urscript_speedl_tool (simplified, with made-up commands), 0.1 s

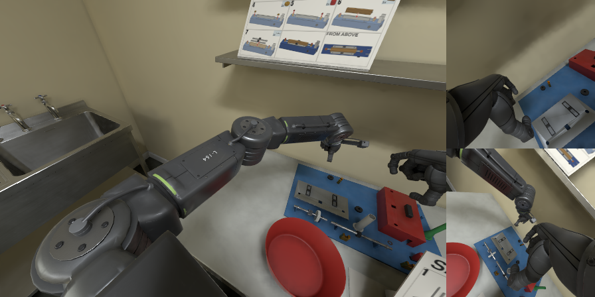R 366 265 191, 0 100 0, 18 0 98, 31, tips 13 9 91, 13 70 91, 6 37 63, -8 34 55, -18 32 50. L 429 423 443, 16 98 -11, -57 0 -82, 31, tips 13 -9 91, 13 -70 91, 5 -36 63, -9 -33 56, -18 -33 50. Base. Head 41 40. Camera 701, 0 65 76, 100 0 0

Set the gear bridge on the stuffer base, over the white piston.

right: speedl(in_tool([0.001, -0.003, 0.073, 0.00, 0.00, 0.00]), a=5)
right: rq_move(157)
right: set_thumb([0.000, 0.000, 0.000])
right: set_index([0.000, 0.000, 0.000])
right: set_middle([0.000, 0.000, 0.000])
right: set_ring([0.000, 0.000, 0.000])
right: set_little([0.000, 0.000, 0.000])
left: speedl(in_tool([-0.018, 0.002, 0.079, 0.00, 0.00, 0.00]), a=5)
left: rq_move(155)
left: set_thumb([0.000, 0.000, 0.000])
left: set_index([0.000, 0.000, 0.000])
left: set_middle([0.000, 0.000, 0.000])
left: set_ring([0.000, 0.000, 0.000])
left: set_little([0.000, 0.000, 0.000])
set_base([0.000, 0.000, 0.00])
set_head([0.00, 0.00])
